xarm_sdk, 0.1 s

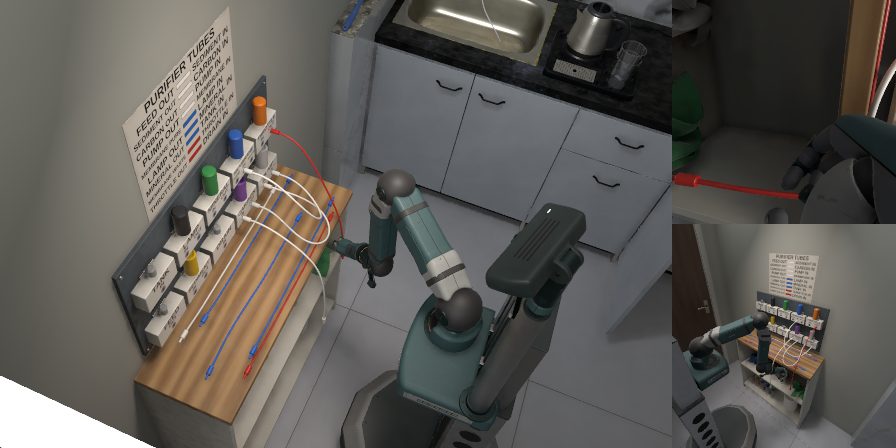R 445 -314 737, 11 -73 -68, 99 11 5, 10, tips 17 29 107, 18 65 108, 6 44 74. Base. Camera 115 889 2517, 18 -57 -80, -92 -38 6
arm.set_servo_cartesian([445.2, -314.3, 736.6, 176.1, 47.3, 93.5])
arm.set_gripper_position(88)
arm.move_thumb(17.1, 29.2, 106.7)
arm.move_index(17.9, 64.5, 107.9)
arm.move_middle(6.4, 43.9, 74.4)
base.move(0.0, 0.0, 0.0)

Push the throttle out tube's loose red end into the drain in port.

arm.set_servo_cartesian([459.6, -313.0, 687.3, 176.9, 55.2, 99.1])
arm.set_gripper_position(93)
arm.move_thumb(17.0, 29.1, 106.7)
arm.move_index(17.9, 64.3, 107.8)
arm.move_middle(6.4, 43.9, 74.5)
